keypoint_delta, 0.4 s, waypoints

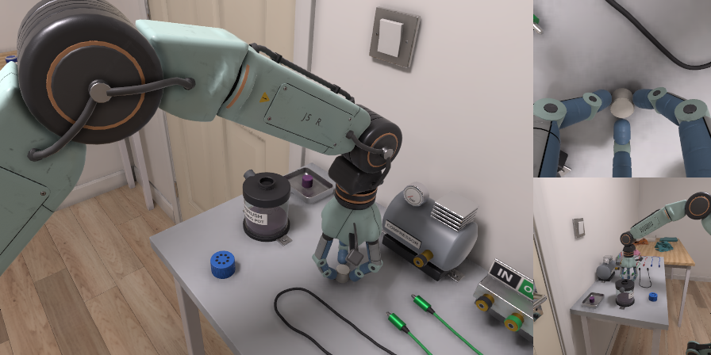R 132 515 469, 0 100 -1, -79 1 61, 27, tips 0 -20 146, 18 10 147, -20 12 146. Base. Camera 540, 0 57 82, 100 0 0

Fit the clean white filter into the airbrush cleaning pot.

R499495500497499504506499497t500501500i499499499m504498501
